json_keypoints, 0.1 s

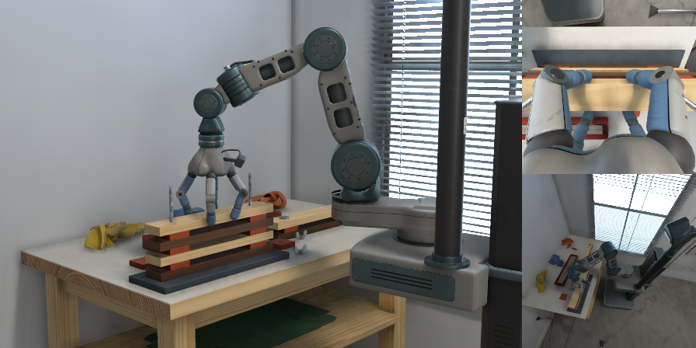R 498 237 977, 0 0 -100, 77 64 0, 82, tips 0 -51 157, 51 0 157, 0 51 157, -51 0 157. Base. Camera -646 1482 1337, 62 -77 -16, -78 -62 0
{"arm": {"points": [498.7, 236.6, 1097.0, 459.1, 204.1, 977.1, 537.8, 269.4, 977.0], "thumb": [0.0, -50.5, 156.7], "index": [50.7, 0.0, 157.1], "middle": [0.0, 50.8, 157.3], "ring": [-51.0, 0.0, 157.4]}, "base": [0.0, 0.0, 0.000]}

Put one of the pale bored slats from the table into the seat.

{"arm": {"points": [498.7, 236.8, 1099.9, 453.8, 199.8, 980.0, 543.2, 274.0, 979.8], "thumb": [0.0, -59.5, 156.7], "index": [59.7, 0.0, 157.1], "middle": [0.0, 59.8, 157.3], "ring": [-60.0, 0.0, 157.4]}, "base": [0.1, 0.0, 0.000]}
